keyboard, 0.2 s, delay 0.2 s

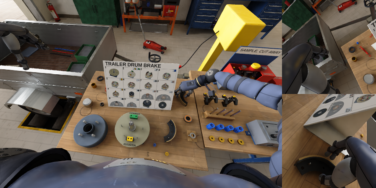R 284 609 395, 0 100 0, -100 0 10, 43, tips 15 18 124, 24 75 126, 6 75 126, -10 40 66, -21 39 59. L -395 246 338, 0 100 0, -7 0 -100, 96, tips 15 12 123, 21 -106 124, 4 -106 125, -13 -107 122, -28 -104 102. Base. Head 4 56. Camera 1502, 0 83 56, 100 0 0

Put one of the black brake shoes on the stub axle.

R> f3 x15 thumb 0 1 0 index 0 -4 0 middle 0 -4 0
